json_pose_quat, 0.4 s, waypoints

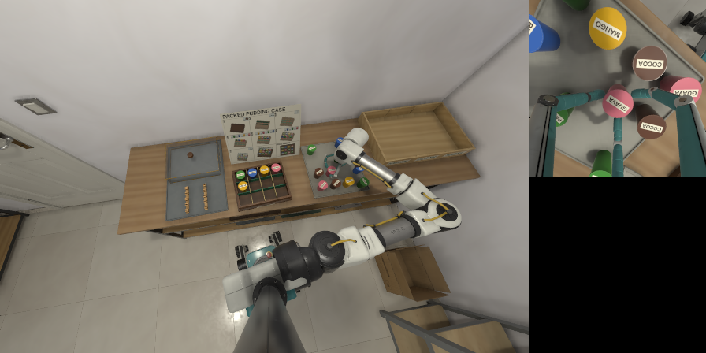R 390 -520 58, 0 0 -100, 5 100 0, 49, tips 0 -31 199, 27 16 199, -27 16 199. Base. Camera 96 -30 981, 38 -12 -92, -32 -95 -1
{"arm": {"position": [0.390, -0.520, 0.058], "rotation": [0.001, 0.026, 1.000, 0.001], "gripper": 0.049, "thumb": [0.000, -0.031, 0.199], "index": [0.027, 0.016, 0.199], "middle": [-0.027, 0.016, 0.199]}, "base": [0.000, 0.000, 0.000]}

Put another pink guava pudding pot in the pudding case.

{"arm": {"position": [0.391, -0.519, 0.067], "gripper": 0.029, "thumb": [0.000, -0.018, 0.197], "index": [0.012, 0.008, 0.196], "middle": [-0.012, 0.007, 0.196]}}
